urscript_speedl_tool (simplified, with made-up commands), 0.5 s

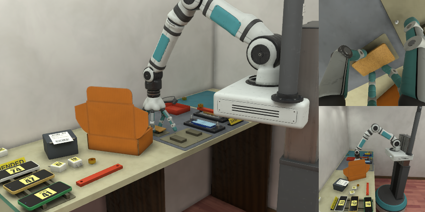R -37 574 1596, 0 100 0, -71 0 -71, 49, tips 0 -32 146, 98 -32 141, 19 26 146, -19 27 146, -99 -32 140. Base. Camera 600, -1 28 96, 100 3 0

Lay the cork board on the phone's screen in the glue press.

speedl(in_tool([0.001, -0.003, -0.030, 0.00, 0.00, 0.00]), a=5)
rq_move(201)
set_thumb([0.000, 0.000, 0.000])
set_index([-0.003, 0.001, 0.001])
set_middle([0.000, 0.000, 0.000])
set_ring([-0.002, -0.001, 0.000])
set_little([0.011, 0.005, 0.006])
set_base([0.000, 0.000, 0.000])
